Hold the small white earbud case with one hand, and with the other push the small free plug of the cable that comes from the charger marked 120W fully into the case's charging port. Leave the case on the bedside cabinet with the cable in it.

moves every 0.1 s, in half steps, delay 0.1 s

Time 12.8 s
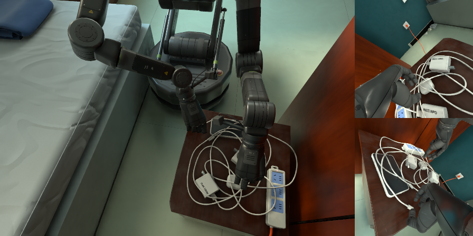C560 R505683345499600500541500409011t518528607i518565607m506543574r490540566l479539560e424599378 L536669293511599495526502596026t515473624i524432625m506432626r490460566l478461560e554646389

R500518500 L494514515495498490500e505508520
R499514502 L494514513496498493500e510506515
R501508502 L498510508496500493500
R499504502 L498504506
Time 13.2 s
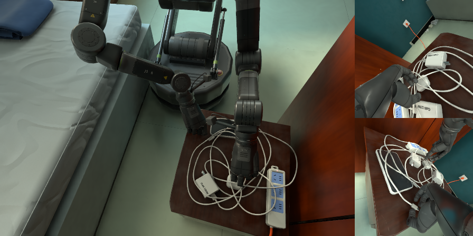C560 R505688345500600500544500410011t518528607i518565607m506543574r490540566l479539560e424603379 L536673296518598492525503597026t515473624i524432625m506432626r490460566l478461560e555649394

hold
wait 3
R500502500
R500506500
R499506502i499501501
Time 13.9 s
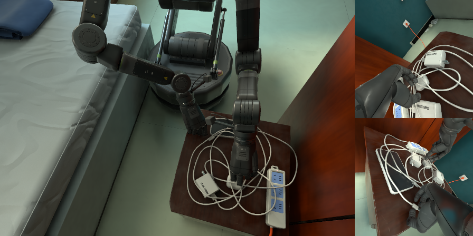C560 R505688344500600500544500410011t518528606i518565607m506543574r490540566l479539560e424604380 L536673296519598491526504597026t515473624i524432625m506432626r490460566l478461560e555649395

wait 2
Ri499502502
L500498500
R498504501 L500504500
R496502501t500502501i500499502 L502510499t500503500i500498500m500498500
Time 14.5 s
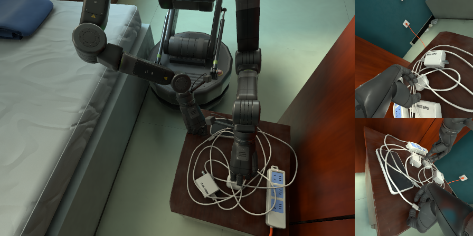C560 R505688345500600500544500410010t517529606i518565607m506543574r490540566l479539560e424604380 L535673296519598491526503597026t515473624i524432625m506432626r490460566l478461560e555649395

Rt500505500i500496501 L502514499
L501512498
R497504503499500502500t500504500i500495500 L498506493t500504500i500497500m500497500
Ri500496500 L494502486t500502500
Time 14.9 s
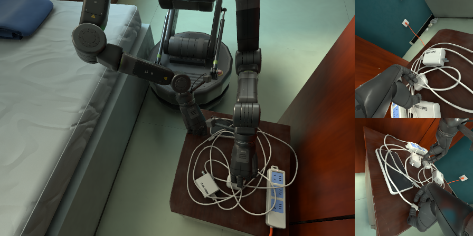C560 R505688344500600500544500410006t517532606i518562607m506543574r490540566l479539560e424604380 L536677295519598492526503597030t515476624i524431625m506431626r490460566l478461560e555649395

Ri500496501 L494500479t500505500i500495500m500495500
Rt500502500i500496501 L492502477t500502500i500498500m500498500
Rt500502500i500496501 L494506479t500506500i500494500m500495500
Rt500503500i500496500 L496508484t500502500i500497500m500498500
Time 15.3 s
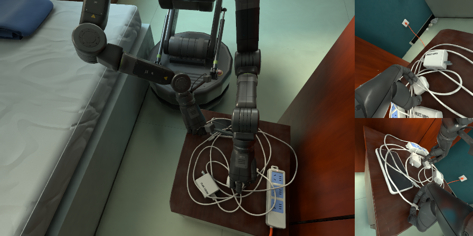C560 R505688344500600499544499410002t518534606i518559607m506543574r490540566l479539560e424604380 L535678291519598492526503597038t515480624i524427625m506427626r490460566l478461560e553648392

Rt500498500i500500501 L496510491t500506500i500494500m500494500
Rt500501499i500498499m500500499r500500499l500500499 L497514497t500504500m500495500
Rt501502498i501497498m500500497r500500497l500500497 L499516502m500495500
Rl501500497 L501514504m500496500e510498501
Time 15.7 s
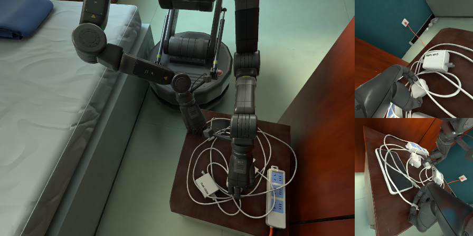C560 R505688344500600499544499410001t517534606i518558607m506543574r490540566l479539560e424604380 L534680289519598491526504597048t515485624i524422625m506422625r490460566l478461560e552647390

Rt500503499m500500497r500500497 L501512504e511498499
R499502504i500497500m500500497r500500497l501501497 L501510504m501498500
Rm500500497 L501508504
Rm500500497r500500497 Lm501499500
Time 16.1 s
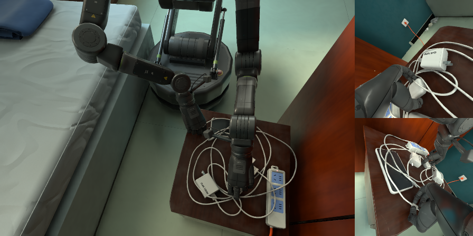C560 R505688344500600499544499410000t518535606i519557607m506543570r490540562l479539556e424604380 L534683289519598491526504597051t515486624i523420625m506419625r490460566l478461560e554647391

Rm500500497r500501497l500500498 Li500500501
Lm500500501
Rt501504498i501496498m500500497l500501498
R497494503t500507497i501493497m500501498r499501499 Lm500501501
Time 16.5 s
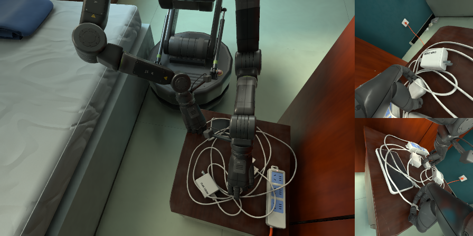C560 R505688344500600499544499410000t518535606i519557607m506543567r490541559l479540553e424604380 L534683289519598490526505597051t515486624i524420626m506419625r490460566l478461560e554647391

R497486503m500501498r499501498
R500480500t500507497m500501498l500501499
R502478501i502492496r500501498 Li501500499
R501484502 Lm501501501
